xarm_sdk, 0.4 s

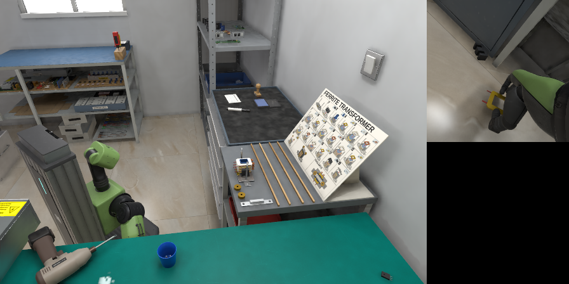R 283 -398 32, -5 -3 -100, 84 -53 -3, 23, tips 16 20 107, 16 73 108, 6 44 66, -10 36 63. Base. Camera -349 -1023 1519, 65 54 -54, 63 -77 -1
arm.set_servo_cartesian([283.4, -398.2, 31.9, -178.3, 2.9, 57.7])
arm.set_gripper_position(205)
arm.move_thumb(15.9, 20.4, 106.7)
arm.move_index(16.4, 73.4, 107.8)
arm.move_middle(6.5, 43.7, 66.2)
arm.move_ring(-10.1, 36.4, 63.2)
base.move(0.0, 0.0, 0.0)

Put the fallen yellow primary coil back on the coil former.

arm.set_servo_cartesian([290.5, -391.2, 34.6, -178.4, 3.0, 57.7])
arm.set_gripper_position(75)
arm.move_thumb(16.0, 22.9, 105.2)
arm.move_index(16.7, 70.7, 107.1)
arm.move_middle(6.5, 43.7, 66.7)
arm.move_ring(-10.2, 36.3, 63.2)
